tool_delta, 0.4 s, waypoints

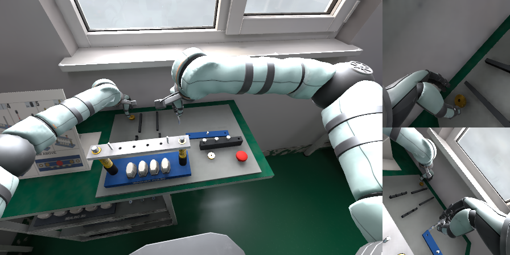R -32 324 345, 1 100 0, -35 0 94, 3, tips 13 31 104, 20 51 105, 4 43 104. L -280 490 517, 0 100 0, 13 0 -99, 44, tips 13 -11 105, 20 -67 105, 5 -67 105. Base. Head -9 41. Camera 550, 2 76 65, 100 -2 0

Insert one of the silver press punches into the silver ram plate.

R578446489500500493497t501512496i498491497m500496498 L500501500500500500499t500500500i500500500m500500500 B500500500
